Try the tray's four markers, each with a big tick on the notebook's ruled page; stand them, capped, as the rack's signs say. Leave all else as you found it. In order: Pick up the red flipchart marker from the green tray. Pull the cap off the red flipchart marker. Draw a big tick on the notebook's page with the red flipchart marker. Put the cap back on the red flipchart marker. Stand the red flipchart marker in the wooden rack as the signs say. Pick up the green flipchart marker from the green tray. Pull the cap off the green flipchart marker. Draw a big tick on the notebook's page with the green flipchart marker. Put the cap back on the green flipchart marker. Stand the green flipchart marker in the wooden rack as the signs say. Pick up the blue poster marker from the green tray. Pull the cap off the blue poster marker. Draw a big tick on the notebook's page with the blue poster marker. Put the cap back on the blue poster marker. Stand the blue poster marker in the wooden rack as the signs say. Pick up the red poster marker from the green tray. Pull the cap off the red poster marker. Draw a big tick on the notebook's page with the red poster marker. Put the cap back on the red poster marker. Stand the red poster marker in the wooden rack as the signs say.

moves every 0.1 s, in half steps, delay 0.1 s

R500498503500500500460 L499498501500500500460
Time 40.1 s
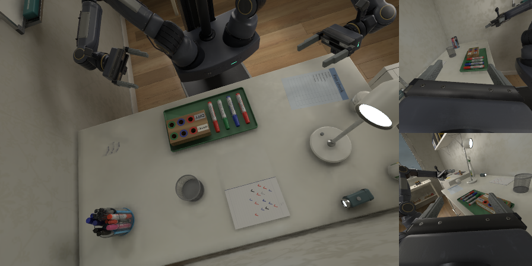C568 R425645364595507469468519407110e376623458 L565650364410507457462532587110e586615453

R511492502497498500460 L496498504498502496460
R533480503493496502460 L492496512497504489460
R557466504489494503500 L484494520497504480500
R574456506485492505460 L477494525498506473500
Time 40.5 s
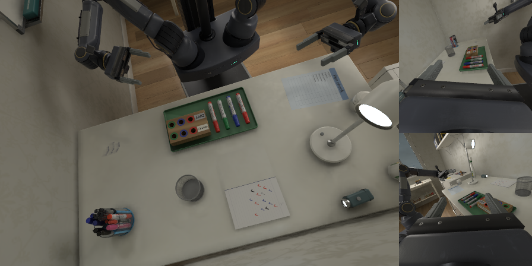C568 R432641364596507471471514406080e377622458 L563650366410514459466536587099e584613455

R582452506482492505460 L474492528496508469460
R591450506482490505468e500494486 L474492528496510466460
R591450506482490505500e498494476 L475494529496510466460
R589450504480490503500e499488469 L477496528495508468473
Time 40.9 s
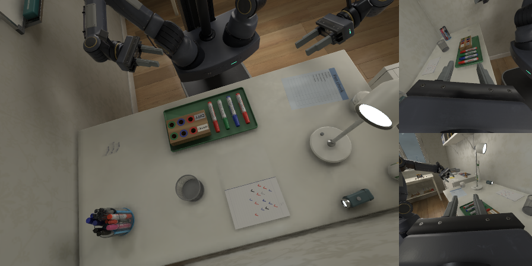C568 R451631365597508477477500403034e377620455 L558649371413534464482545587041e576606460

R589454502480490503500e503482462 L477496525495508468500
R588458500482490505500e507478455 L478498523496508469500
R578462499483492503500 L482498522498508473500
R558472500487494502500 L486498517497506480500
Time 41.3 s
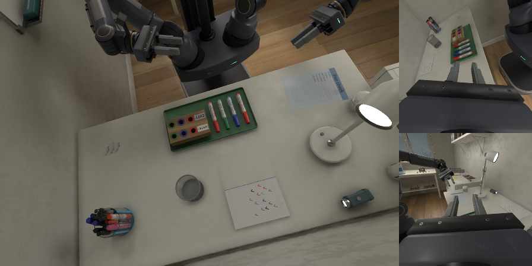C568 R469622365598509483484486402034e379615446 L553648376421552468497550587029e570602465

R533482500492496500500 L492500512498504487500
R513492501
hold
hold
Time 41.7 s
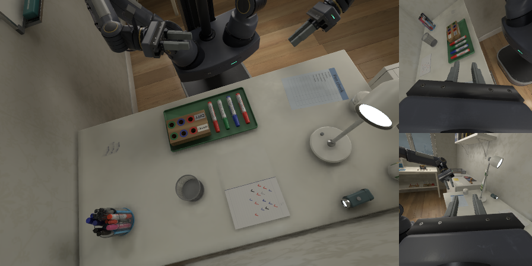C568 R474620365598508485486483402034e380614443 L552648377423556469502551586029e568601467

hold
hold
L499498501
R497498503
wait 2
L500498503
B501498495
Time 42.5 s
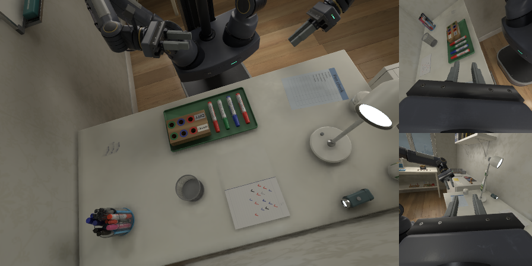C568 R473619365598508485486483402034e380614443 L552648377423556469501551586029e568601467

B504492484
B508484468
B512477454
B514471441
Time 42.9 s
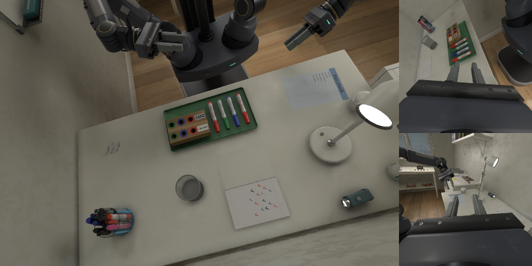C568 R464619362597508478480483404034e374614447 L543648369421555473507551586029e563601454

B515468435
B516466431
B516466431
B515468435
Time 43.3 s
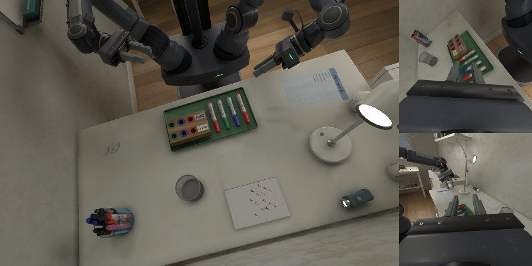C568 R432620355591508459461483410034e361614457 L512648347418556490524551583029e548601426

B513472443
B510479456
B507486470
B504494486
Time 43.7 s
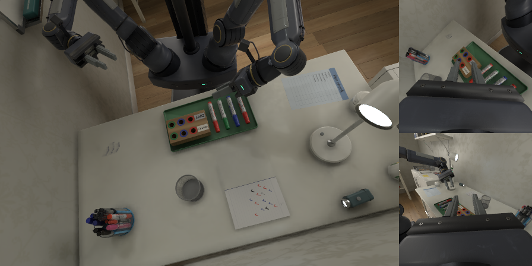C568 R407620355584508446447483417034e354614466 L484648334417556503537551578029e535601409

hold
hold
hold
hold
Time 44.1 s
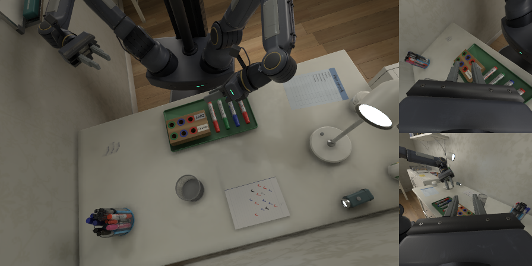C568 R405619355583508444446483417034e353614466 L482648333417556504538551577029e534601408

R521488492497498503500 L498498511496502493500
R543474483492494506500 L495496520490506485500
R567464473488492510500 L492492529485508478500
R578460464485490513500 L488492533482510472500
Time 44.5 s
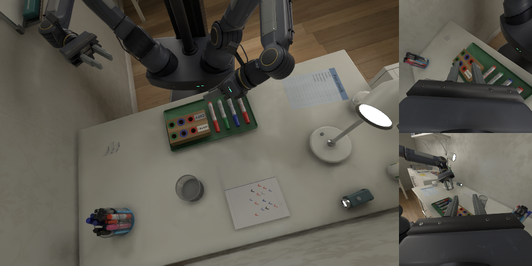C568 R411616352584509447449478417034e354610460 L482648336421562503544551574029e532599412

R581462458483488515500 L484494534482510469500
R576470451482488513500 L480498530481510468500
R573478445482488513500 L478502526481510468500
R572484438481488515500 L480506525481512468500
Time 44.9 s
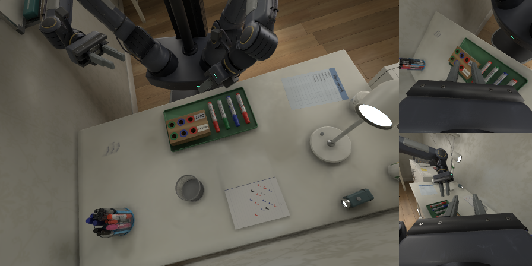C568 R428609342587512453460463416034e362601444 L478647342438578499560549563029e530597420

R569494433479488516500 L482510522482512469500
R569504427479486516500 L485516519482510469500
R561518423479486516500 L492522517481510471500
R556528421479486516500 L498528514481510471500
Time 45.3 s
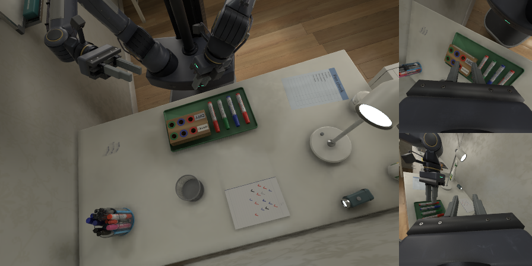C568 R443609327590517460474447419034e378594424 L474650346457590491575541551029e529596425

R549536419479488516500 L503536511482510469500
R543542419481488515500 L507542510481512468500
R534546423482488513500 L512548511479512469500
R530548427482490513500e554526413 L514552508481510471500
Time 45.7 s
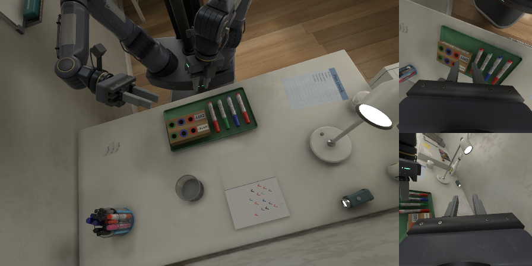C568 R454618309591523466489433426034e392596403 L475659348477595481587529539029e529596427

R528554427482490513500 L517558505482510469500
R521556429483490512500 L516562501482510469500
R511564428486490512500 L511564497482510469500
R506564432488492510500 L504562493482510472500
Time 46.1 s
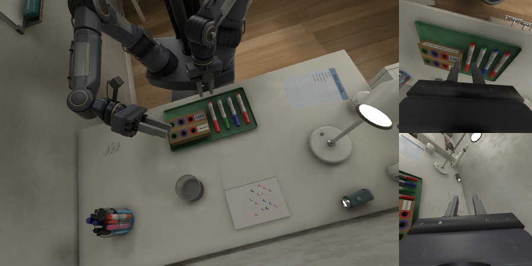C568 R459630292592528471502424435034e401605385 L478672349497595468595513529029e529596424

R503556445489494509500 L501550493484508476500
R500538462492496506500 L500534497488506483500
R499516483 L500516500
hold
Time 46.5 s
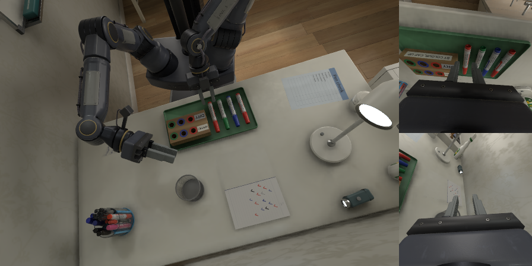C568 R460641281591531473510420441034e403613375 L479682347509591459597501523029e529597417

R500498503
hold
L501502501
L503518497
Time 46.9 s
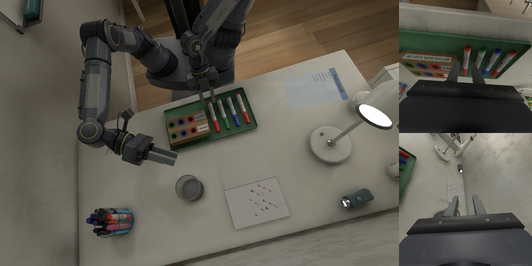C568 R460641281591531473510420441034e403613375 L479682347509591459597501523029e529597417

L504536493
L504538493
L503532494
L501526496
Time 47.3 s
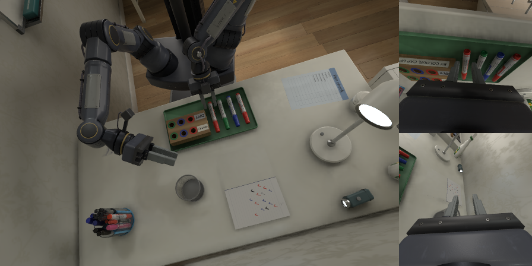C568 R460641281591531473510420440034e403613375 L480689345509591459597501523029e528598411

L500522497
L500512500
hold
hold
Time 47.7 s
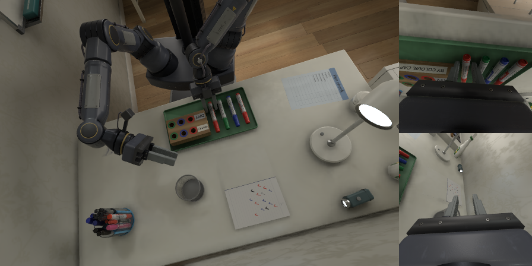C568 R460641281591531473510420440034e403613375 L480693345509591459597501523029e528598408

L499498501500500497471
hold
L499498501500500500500
hold
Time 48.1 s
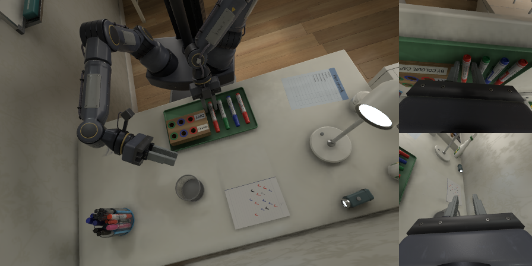C568 R460641281591531473510420440034e403613375 L480693345510591459597500523029e528598407

hold
hold
L501496501
L500486503500502500500
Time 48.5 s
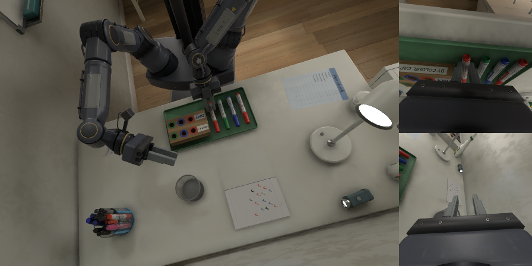C568 R460641281591531473510420440034e403613375 L480693345510591459597500523015e528598408

L499470504500504500500
L499444507499508499500
L499422504496512499500
L500420489496522499500
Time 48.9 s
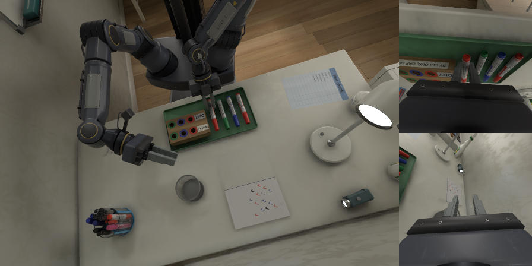C568 R460641281591531473510420440034e403613375 L480685345508590458598500519015e529597418

L503434467497532497500
L508458453496536496500
L510474449494538497500
L510484449494538497500
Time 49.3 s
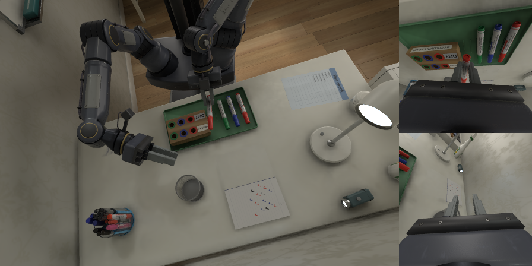C568 R460641281591531473510420440034e403613375 L481672338500589454600498496015e529597422

L510484449493540496500
L508484450493540496500
L508482450493540496500
L508480453494538497500
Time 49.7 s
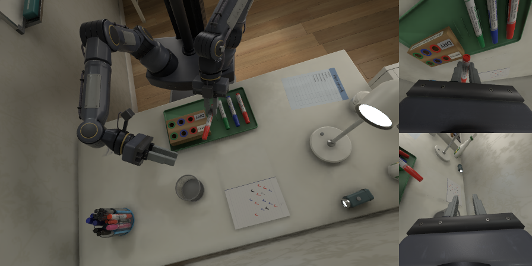C568 R460641281591531473510420441034e403613375 L483669326488587453594495467015e529597418

L508478453494538497500
R499498501 L507476455493538496500
L507472455493538496500
L507468455494538497500
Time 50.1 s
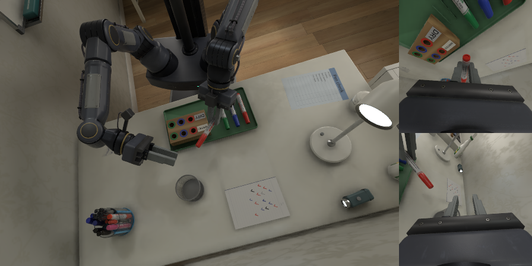C568 R460641281591531473510420441034e403613375 L485665316476586454581491442015e531598412

L507466455494540497500e521520454
L509466456493538496500
L510462454493538496500
L507460457494538497500
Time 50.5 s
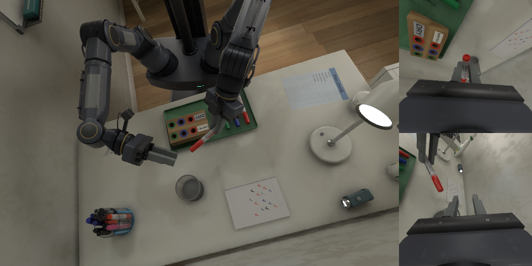C568 R460641281591531473510420440034e403613375 L487657306466584459561487422015e535603402

L508460453494540497500
L510462452494540497500
L510462452493538496500
L508464453493536496500
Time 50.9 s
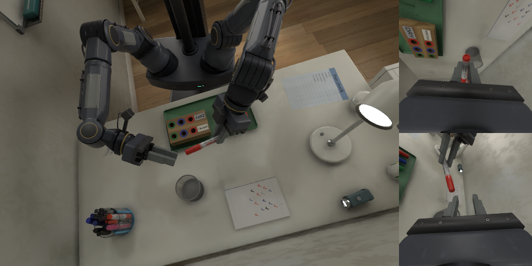C568 R460641281591531473510420440034e403613375 L489649295456584468535483408015e537610387

L508468453494536497500
L509476462496530499500
L506482473496520499500
L502488486497510497500
